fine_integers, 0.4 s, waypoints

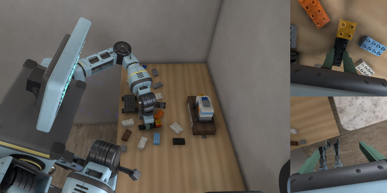R 377 -211 295, 0 0 -100, 0 -100 0, 110. L 470 225 30, -1 0 -100, 24 -97 0, 25. Base. Camera 502 -498 1066, -4 67 -74, 100 6 0
37733,-21052,29515,-31415,4,-2,11000,47027,22507,3017,31171,3814,-85,2459,0,0,0

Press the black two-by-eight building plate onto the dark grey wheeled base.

37714,-21060,29522,-31414,4,-5,11000,45349,24964,8587,30023,9424,-37,14,-3,-5,0
